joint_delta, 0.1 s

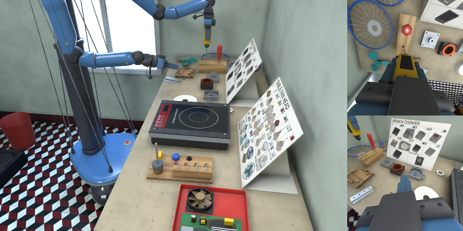R joints -34 -2 91 20 -22 -34, 524 113 189, 70 62 -36, 70 -68 20, 0. L joints 33 41 64 0 -105 -18, 571 530 247, 0 0 -100, 25 -97 0, 46. Torso joints 789. Base. Camera 1098 -1156 742, -36 77 -53, 91 41 -3

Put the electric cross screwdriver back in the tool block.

R500499501500500500500 L500500502500498500488 B500500500
